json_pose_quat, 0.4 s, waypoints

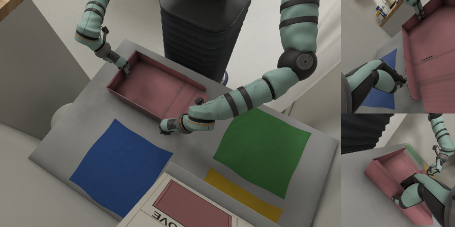R 405 -159 827, 0 1 -100, -1 100 1, 3, tips 12 34 102, 17 49 105, 1 50 105. L 536 143 845, 0 0 -100, -47 88 0, 0, tips 10 -39 102, 19 -39 104, 2 -41 105. Base. Camera 718 282 1598, -30 -21 -93, -51 86 -3
{"right": {"position": [0.405, -0.159, 0.827], "rotation": [0.000, -0.003, 1.000, 0.003], "gripper": 0.003, "thumb": [0.012, 0.034, 0.102], "index": [0.017, 0.049, 0.105], "middle": [0.001, 0.050, 0.105]}, "left": {"position": [0.536, 0.143, 0.845], "rotation": [0.002, -0.243, 0.970, 0.000], "gripper": 0.000, "thumb": [0.010, -0.039, 0.102], "index": [0.019, -0.039, 0.104], "middle": [0.002, -0.041, 0.105]}, "base": [0.000, 0.000, 0.000]}

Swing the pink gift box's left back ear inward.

{"right": {"position": [0.405, -0.160, 0.826], "rotation": [0.000, -0.002, 1.000, 0.002], "gripper": 0.000, "thumb": [0.016, 0.063, 0.085], "index": [0.017, 0.028, 0.095], "middle": [0.004, 0.037, 0.099]}, "left": {"position": [0.512, 0.145, 0.844], "thumb": [0.010, -0.038, 0.102], "index": [0.021, -0.042, 0.105], "middle": [0.002, -0.042, 0.106]}}
